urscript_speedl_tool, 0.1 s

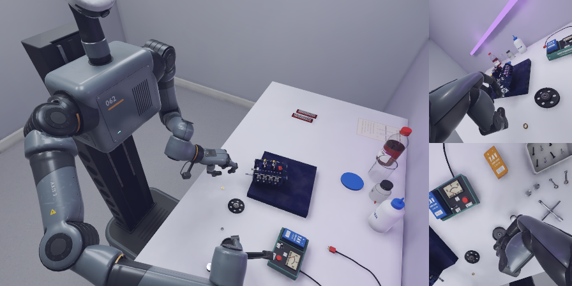R 56 729 319, 7 42 91, -5 91 -41, 0, tips 24 43 81, 23 47 124, 6 44 75, -13 40 67. L 41 743 582, 33 94 7, -93 33 -17, 10, tips 17 -28 108, 26 -65 109, 6 -44 75, -13 -40 67. Camera 832, 0 71 71, 100 0 0

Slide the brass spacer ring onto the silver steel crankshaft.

speedl(in_tool([0.000, 0.000, 0.000, 0.00, 0.00, 0.00]), a=5) # right
rq_move(255) # right
set_thumb([0.000, 0.000, 0.000]) # right
set_index([0.000, 0.000, 0.000]) # right
set_middle([0.000, 0.000, 0.000]) # right
set_ring([0.000, 0.000, 0.000]) # right
speedl(in_tool([0.001, 0.013, -0.004, -0.07, 0.02, -0.03]), a=5) # left
rq_move(229) # left
set_thumb([0.000, 0.000, 0.000]) # left
set_index([0.000, 0.000, 0.000]) # left
set_middle([0.000, 0.000, 0.000]) # left
set_ring([0.000, 0.000, 0.000]) # left
